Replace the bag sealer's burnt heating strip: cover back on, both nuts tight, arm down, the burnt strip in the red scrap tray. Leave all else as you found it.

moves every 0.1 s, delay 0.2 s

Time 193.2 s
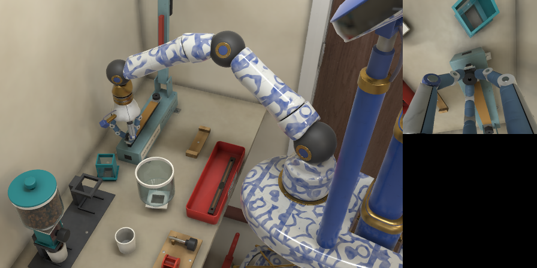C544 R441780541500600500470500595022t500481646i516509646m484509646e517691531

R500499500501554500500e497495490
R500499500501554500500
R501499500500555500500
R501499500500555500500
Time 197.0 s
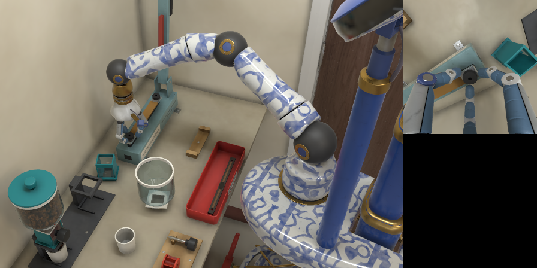C544 R441779541500600500403500477035t500474646i522513646m478513647e519696538

R500499500500446500500e502510508
R500500500500446500500
R500500500500446500500
R501500500500445501500
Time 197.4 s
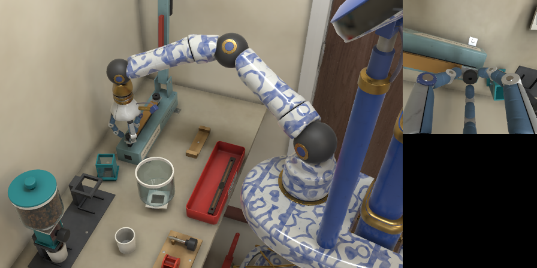C544 R441779541500600500451500413035t500474646i522513646m478513647e520700542

R500500500500445501500e502510507
R500500500500445500500
R500500500500446500500
R500500500499446500500
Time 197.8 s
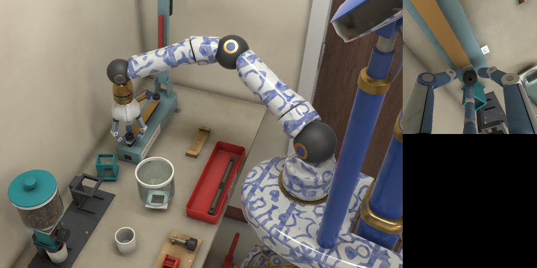C544 R441779541500600500531500405035t500474646i522513646m478513647e521704545

R500500500499449500500e501510505
R500500500500468501500
hold
hold
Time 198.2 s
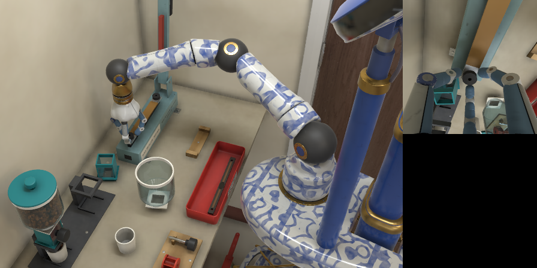C544 R441779541501600500590499456035t500474646i522513646m478513647e521707546

R500499500500500500500
hold
hold
R500501500t500502500i499499500m503498499
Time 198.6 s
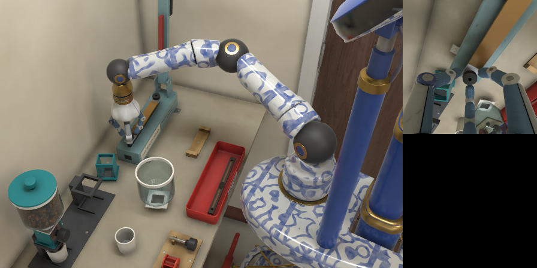C544 R441779541500600500594500466035t500474646i522513646m478513647e521708547

R501502499t500505500i497498500m505497499
Rm505497500
R500500500t500505500i497498500m504498500
Rt500505500i497498500m504498500
R500500500500504500500t500499500i497498500m501500500
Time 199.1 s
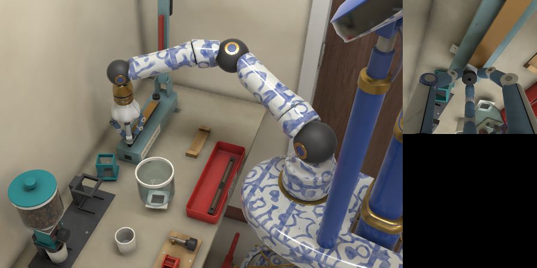C544 R441780541500600500594500465028t500478647i520512646m482510646e521708547

R500500500500523500500i496498501
R500500500500543499500t500504498i497498499m504497498
R500500500500553499500t500511496i490495495m511492494e499494496
R500500500500555500500t500516493i484492490m517488490
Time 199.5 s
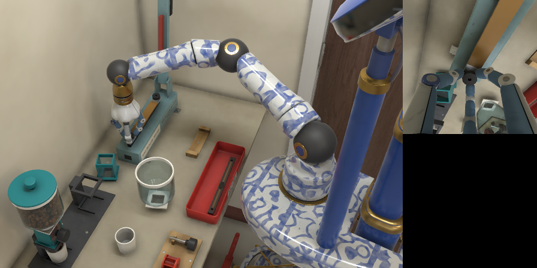C544 R441780541500600500588500452026t500478647i518510647m483511647e521707547

R500500500500555500500t500515494i483491490m518488490
R500499499500554499500m518488490e498492494
R500499499500554499500t500514494i484492491
R500499500500555499500
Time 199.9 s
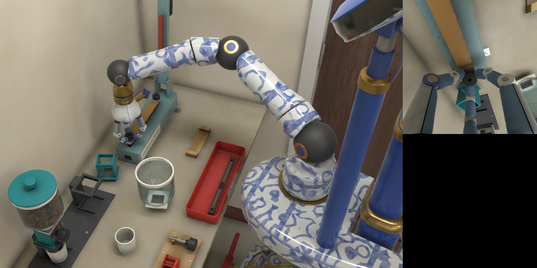C544 R441780541500600500526500403022t500481646i516509646m484511646e521703545

R500499500501555499500e498493494
R500499500501554500500
R500499500500555500500
R500499500500555500500
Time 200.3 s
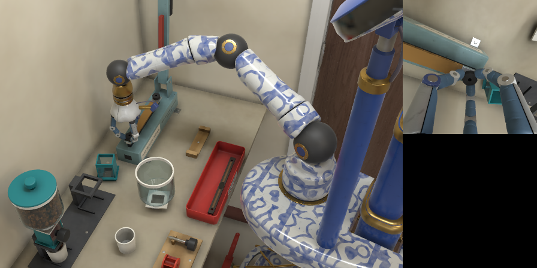C544 R441780541500600500447500415022t500481646i517508646m485511646e520700542

R500499500500554499500
R500499499500554500500e498494493
R500499499500555500500
R500499500500555500500
